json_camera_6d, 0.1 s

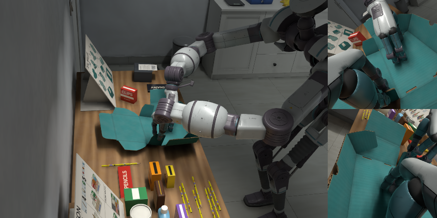R 37 70 1906, -7 83 56, -18 54 -82, 86, tips 22 3 153, 30 110 155, 6 109 154. L -24 125 1731, -10 83 55, 25 56 -79, 0, tips 23 -48 153, 34 -65 155, 7 -67 153. Base. Camera 1147, 7 -83 -56
{"right": {"position": [0.037, 0.070, 1.906], "rotation": [0.981, 0.156, -0.115, -0.182, 0.537, -0.824], "gripper": 0.086, "thumb": [0.022, 0.003, 0.153], "index": [0.030, 0.110, 0.155], "middle": [0.006, 0.109, 0.154]}, "left": {"position": [-0.024, 0.125, 1.731], "rotation": [0.964, -0.053, 0.261, 0.246, 0.556, -0.794], "gripper": 0.000, "thumb": [0.023, -0.048, 0.153], "index": [0.034, -0.065, 0.155], "middle": [0.007, -0.067, 0.153]}, "base": [0.000, 0.000, 0.000]}

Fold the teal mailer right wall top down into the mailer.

{"right": {"position": [0.036, 0.089, 1.922], "rotation": [0.981, 0.159, -0.114, -0.183, 0.537, -0.823], "gripper": 0.083, "thumb": [0.022, 0.006, 0.154], "index": [0.030, 0.111, 0.155], "middle": [0.006, 0.110, 0.154]}, "left": {"position": [-0.014, 0.123, 1.735], "rotation": [0.939, 0.077, 0.336, 0.236, 0.567, -0.789], "gripper": 0.001, "thumb": [0.026, -0.079, 0.139], "index": [0.029, -0.044, 0.145], "middle": [0.006, -0.059, 0.149]}, "base": [0.000, 0.000, 0.000]}
